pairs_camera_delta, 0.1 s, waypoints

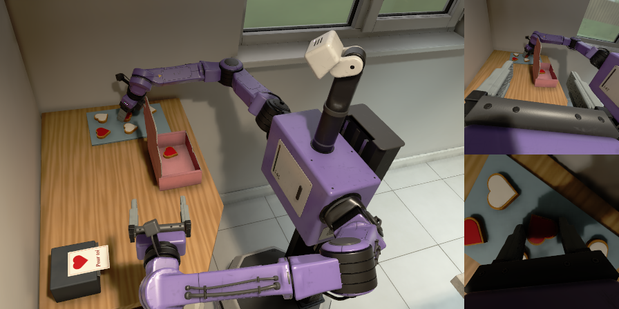R -426 -164 1486, -48 51 71, 40 -60 69, 59. L -161 113 817, -19 -64 75, 98 -5 21, 94. Base. Camera 971, 11 -72 -68

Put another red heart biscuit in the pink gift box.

R: position x=+0 y=-1 z=+0 rotation rx=+0.1 ry=-0.2 rz=-0.5 grip=-4 | L: position x=+0 y=+0 z=-1 | base forward=+0 left=+0 turn_left=+0.0
